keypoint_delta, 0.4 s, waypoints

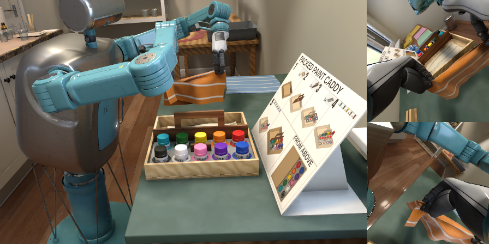R -80 370 1161, 0 100 -1, 2 1 100, 0, tips 16 37 123, 21 52 125, 7 52 126. L 105 342 1158, 0 100 0, 3 0 100, 0, tips 11 -45 122, 22 -55 126, 4 -62 124. Base. Camera 518, -3 42 90, 100 7 0

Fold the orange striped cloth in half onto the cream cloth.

R500500500500501497500501506t503525488i498482491m499490495 L502500501497501499497501499t507480491i497519491m501505498 B506456500
